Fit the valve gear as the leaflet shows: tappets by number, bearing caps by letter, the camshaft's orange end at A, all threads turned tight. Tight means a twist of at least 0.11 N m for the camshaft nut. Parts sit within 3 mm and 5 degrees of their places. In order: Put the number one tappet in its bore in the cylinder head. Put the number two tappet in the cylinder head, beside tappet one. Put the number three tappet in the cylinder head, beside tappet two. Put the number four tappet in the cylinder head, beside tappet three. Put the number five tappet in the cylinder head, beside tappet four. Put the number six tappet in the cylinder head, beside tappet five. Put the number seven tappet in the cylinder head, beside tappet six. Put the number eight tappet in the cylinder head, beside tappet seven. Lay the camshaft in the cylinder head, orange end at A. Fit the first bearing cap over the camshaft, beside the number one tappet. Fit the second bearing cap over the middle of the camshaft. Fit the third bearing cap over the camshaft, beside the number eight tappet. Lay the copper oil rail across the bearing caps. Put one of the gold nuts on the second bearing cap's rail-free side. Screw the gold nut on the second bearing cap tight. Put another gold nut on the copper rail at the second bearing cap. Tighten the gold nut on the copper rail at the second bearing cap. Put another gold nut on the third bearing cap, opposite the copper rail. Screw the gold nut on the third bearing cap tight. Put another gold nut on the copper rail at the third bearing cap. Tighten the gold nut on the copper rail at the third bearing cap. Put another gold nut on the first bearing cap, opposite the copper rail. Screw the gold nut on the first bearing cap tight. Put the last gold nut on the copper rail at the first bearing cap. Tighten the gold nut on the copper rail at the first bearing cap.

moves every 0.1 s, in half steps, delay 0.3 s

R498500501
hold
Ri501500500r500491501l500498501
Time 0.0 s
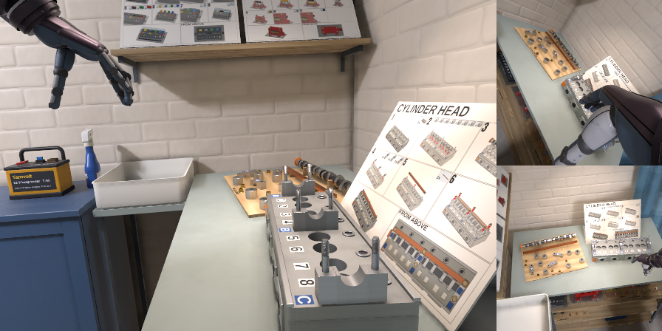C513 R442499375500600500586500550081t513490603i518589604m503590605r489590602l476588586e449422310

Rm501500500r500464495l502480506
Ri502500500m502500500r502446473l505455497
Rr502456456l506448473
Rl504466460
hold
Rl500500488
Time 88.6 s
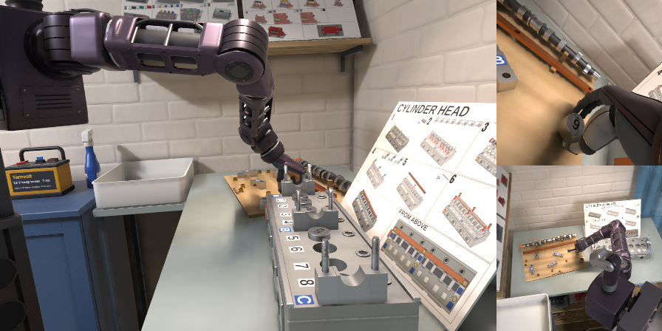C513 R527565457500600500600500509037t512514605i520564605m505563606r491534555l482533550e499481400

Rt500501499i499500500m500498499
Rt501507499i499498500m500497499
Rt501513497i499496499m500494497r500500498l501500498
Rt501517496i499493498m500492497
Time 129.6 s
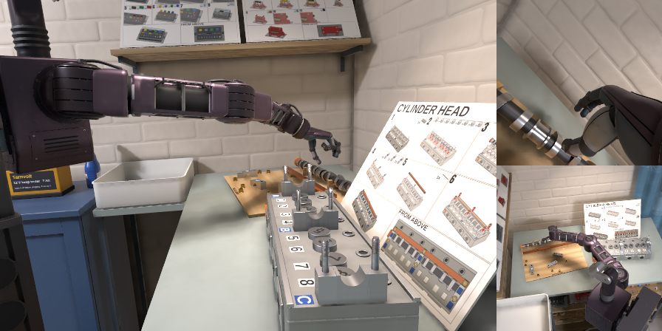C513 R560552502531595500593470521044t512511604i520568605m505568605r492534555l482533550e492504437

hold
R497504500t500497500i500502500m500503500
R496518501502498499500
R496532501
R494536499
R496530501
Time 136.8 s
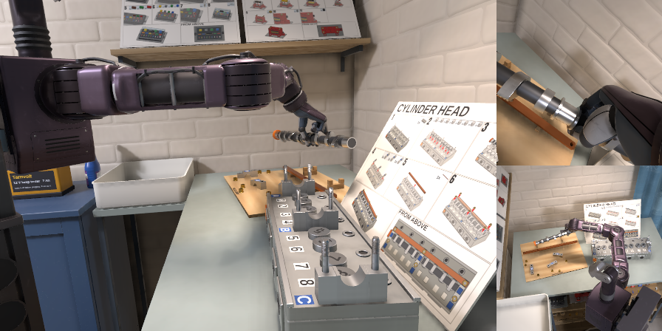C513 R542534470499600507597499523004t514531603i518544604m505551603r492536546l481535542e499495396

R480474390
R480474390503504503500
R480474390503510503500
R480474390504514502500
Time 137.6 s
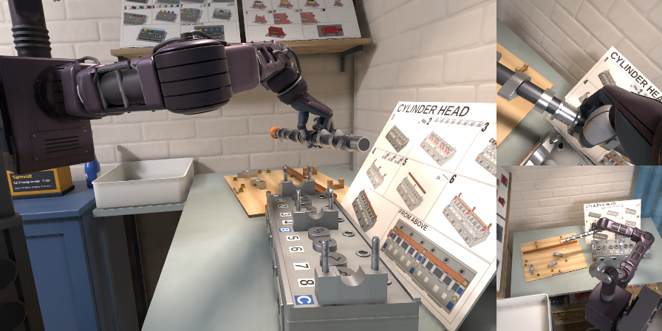C513 R536528425499600507599500517004t514531603i518544604m505551603r492536546l481535542e482493357

R481474402503514500500e425460450
R482474411503514500500e434466461
R483474419503512500500e441478468
R486478426506510501500
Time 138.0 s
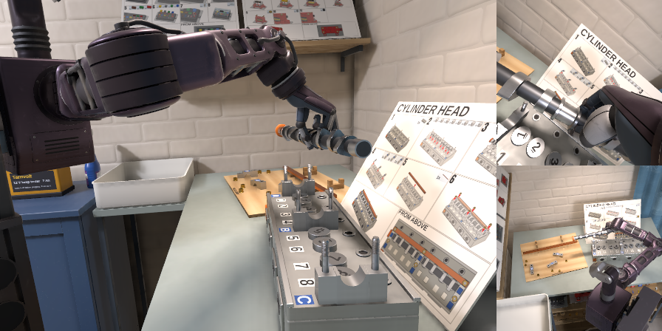C513 R532525403499600509600500507004t514531603i518544604m505551603r492536546l481535542e468491344

R487484433504510502500
R489484442503510500500
R489488452503508500500
R490496462
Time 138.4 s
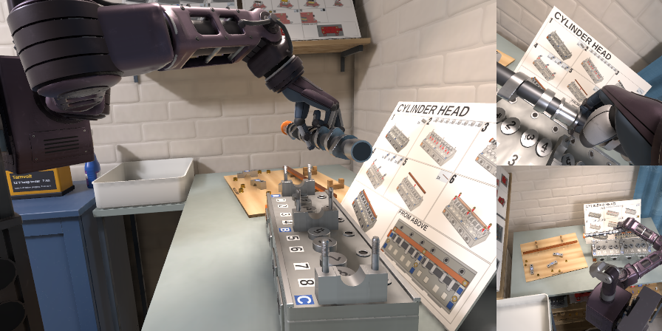C513 R529522385500600510600500498004t514531603i518544604m505551603r492536546l481535542e455486336

R493502472503504500500
R494508487
R496506498
R497500505
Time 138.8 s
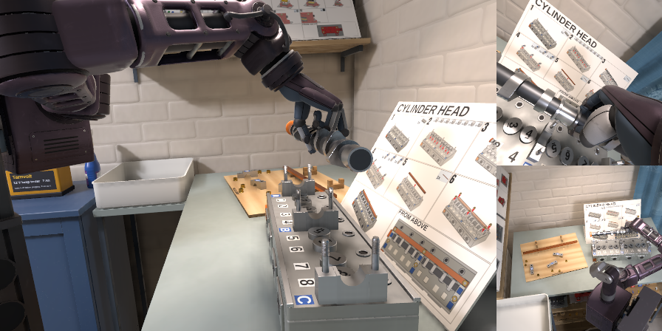C513 R528522374500599510600501493004t514531603i518544604m505551603r492536546l481535542e448486334

hold
hold
hold
hold
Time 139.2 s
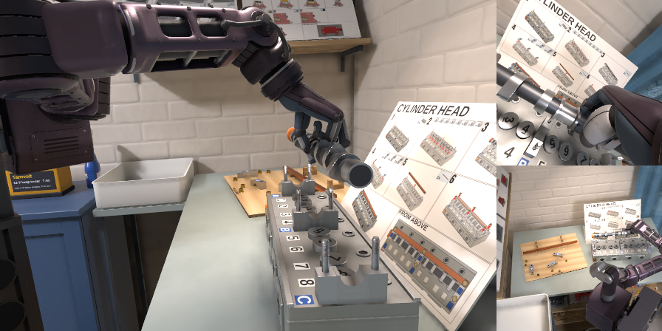C513 R528525372500599510600501491004t514531603i518544604m505551603r492536546l481535542e447486333

Rt500533481i498484491
R496488501
hold
R494488502504500499500
hold
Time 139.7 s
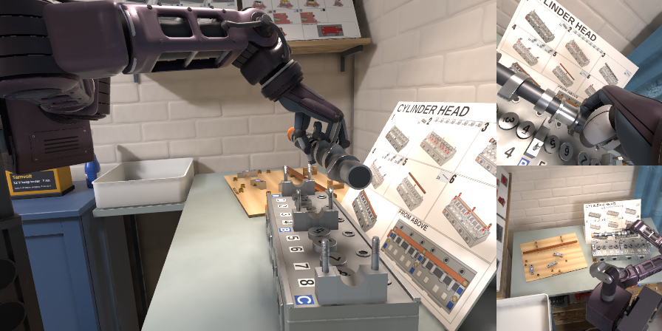C513 R528525373500600510600501491004t514531603i518544603m505551603r492536547l481535543e447486333

hold
hold
R498518504502502499500
R497544505
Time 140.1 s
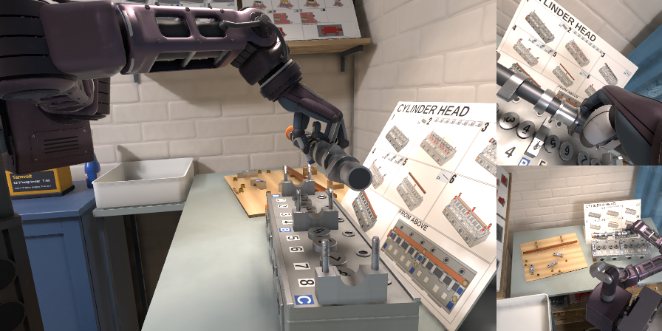C513 R527525372500599511600501491004t513531603i518544603m505551603r492536547l481535543e446486333

R497552505e502516499
R497540503t505534479i498485492e503514500
R497532503e503512500
R494530502e504510502
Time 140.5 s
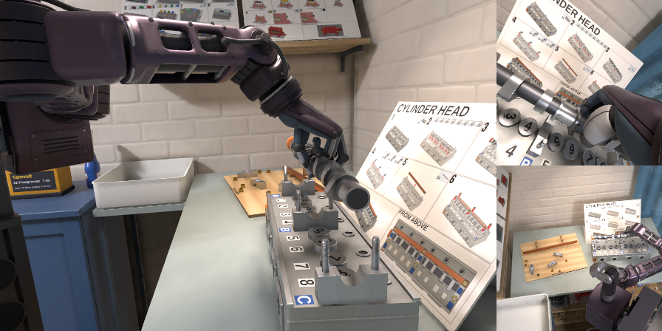C513 R527532373501600510600500491004t513531603i518544603m505551603r492536547l481535543e446487333

R495530504502502499500e503510500
R497530503e507512502
R497518503
R496504501
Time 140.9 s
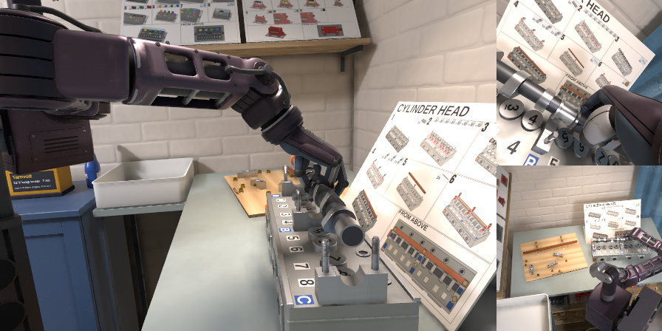C513 R527542373501600510600500491004t515531603i518544603m505551603r492536546l481535542e447489333

R494494502
R497490503
hold
hold
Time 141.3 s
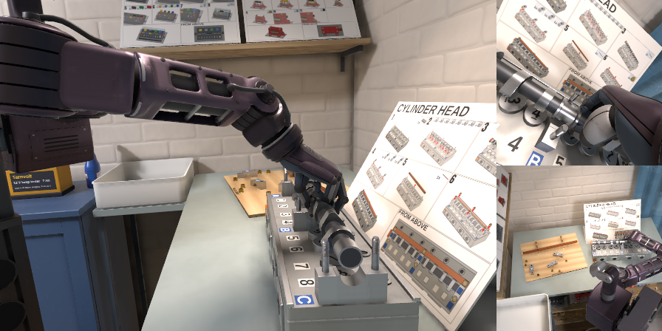C513 R527547373501600509599500490004t515531603i518544603m505551603r492536546l481535542e448491333

hold
R495490504504498499500
R495492504506494501500
R494494502506494501500
R496498501
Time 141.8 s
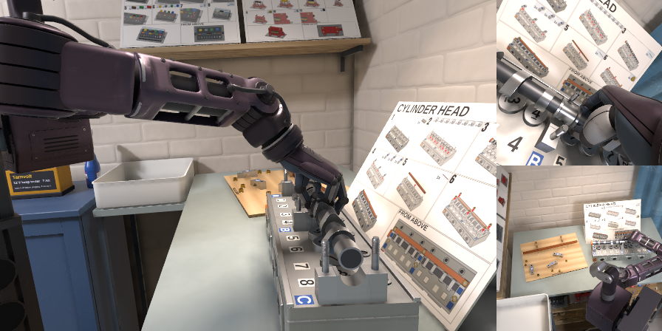C513 R527547373501600509599500490004t515531603i518544603m505551603r492536546l481535542e448491333

R497500503
R497500503
R497500503
R497502503
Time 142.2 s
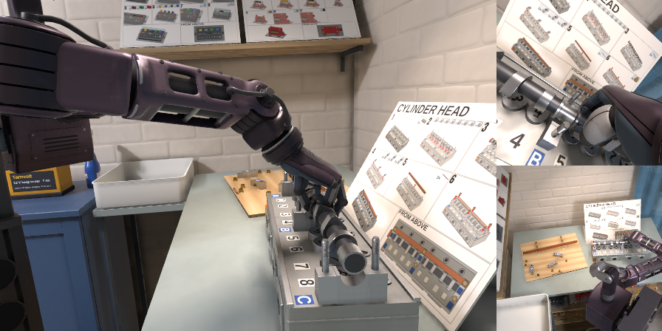C513 R527548373501599511600500493004t515531603i518544603m505551603r492536546l481535542e447491333

R495502504
R495500504
R497494503
hold
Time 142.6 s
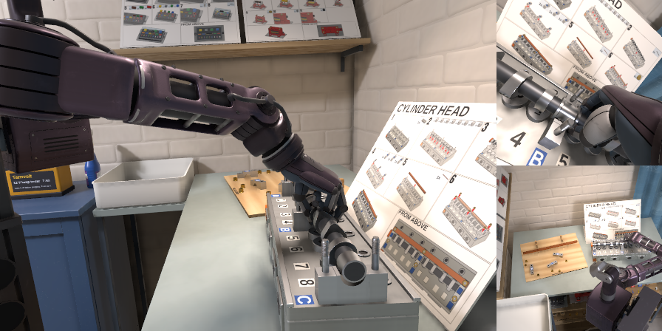C513 R527551373501599511600500493004t515531603i518544603m505551603r492536546l481535542e448492333

hold
R497502503500500500500t502522490i499490496m499493497
Rt500504499i500498500m500499500
Rt500498500i500502500m500502500
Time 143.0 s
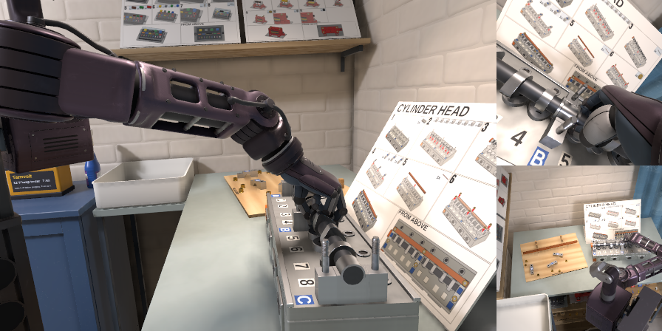C513 R527552373501599510600500493003t515531603i518544603m505551603r492536546l481535542e448492333

Rt500496500i500503500m501504500
Rt499491500i500510500m500508500r500499501l500499501
R497502503503500500500t497476501i501526501m500523501r500497503l500499502
Rt497465499i500535500m500529501r500499504l500499505
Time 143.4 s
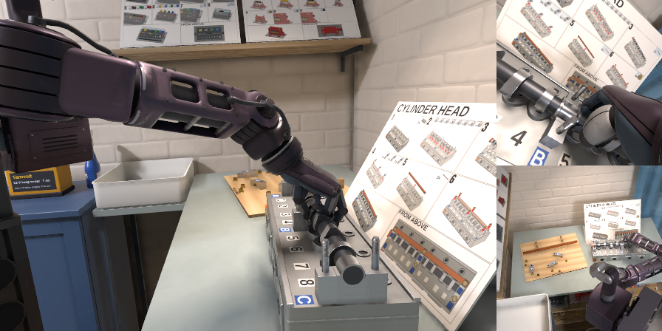C513 R527552373501600510600500493008t516529603i518546604m505553603r492536546l481535542e448492333

Rt498476500i501530499m500519501r500499504l501498506
Rt499489499i501513499r500500507l501499507
Rt500499500i501501500r500500507l501500506
R499500498t500501501i501497501r500500506l501500505
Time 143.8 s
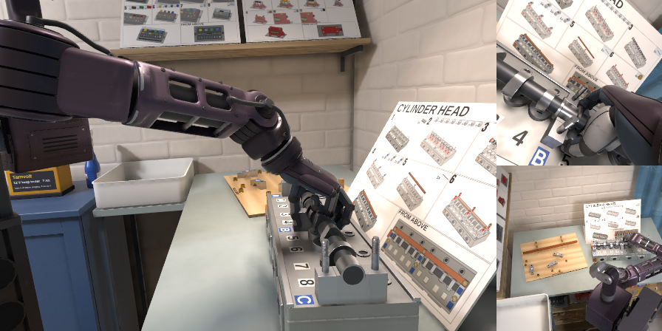C513 R527552373501599511600500493061t513502605i519575605m506578605r492534550l481534546e448492333

R499490498r500500505l500500504
R499476496
R497464497r499500500
R497458497r500500499l500501498
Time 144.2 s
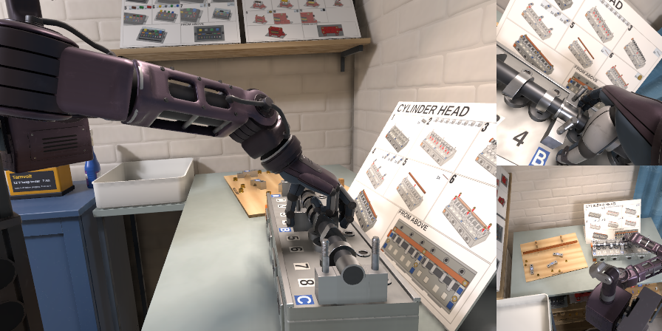C513 R527551373501599511600500493071t513498604i520581605m506581605r492534556l483533553e448492333

R499460498r500500498l500501497
R500468500r500500498
hold
Rl500500499
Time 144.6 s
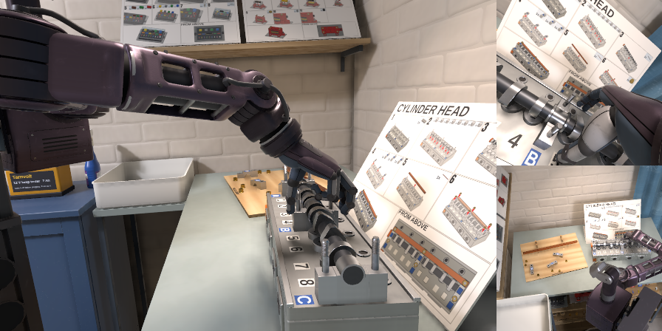C513 R527544372501599511600500493070t513498605i520580605m506581605r492534557l482533553e446490333

hold
Rl500499499
hold
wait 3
R501500502
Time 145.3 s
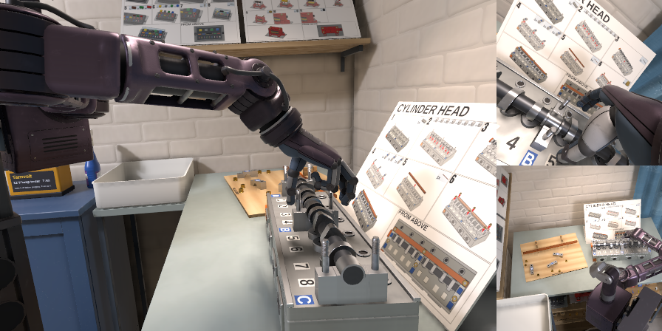C513 R527541372501599511600500493070t513498605i520580605m506581605r491534556l482533550e446489332

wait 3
R498482507t500508500i500490500m500490500e500506500
R497464515t500511500i500488500m500488500
R492456538498492501500i500488500m500488500
R488462564498484501500t500509499i500495500m500495500
